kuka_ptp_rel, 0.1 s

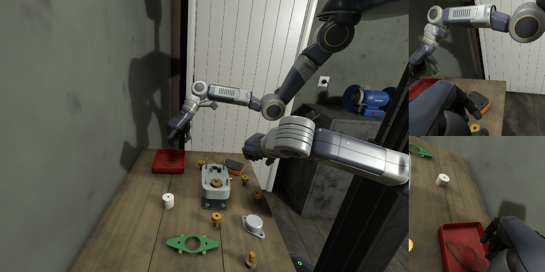R joints 20 33 -14 63 41 -72 -60, 585 -198 79, 3 4 -100, 67 74 5, 32, tips 15 15 107, 16 79 108, 6 44 74, -10 41 66, -22 39 60. L joints -36 -2 25 105 53 -87 -36, 311 -11 134, -35 -38 -86, -51 84 -17, 6, tips 15 -31 124, 15 -61 125, 6 -43 75, -10 -40 66, -22 -39 60. Torso joints 730. Base. Camera 534 518 430, -6 -92 -39, -100 4 6

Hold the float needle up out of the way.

R: GRIP(31.8)
L: PTP_REL {A1 5.14, A2 2.46, A3 -4.88, A4 -0.40, A5 -2.08, A6 -0.77, A7 -0.82}
L: GRIP(6.5)
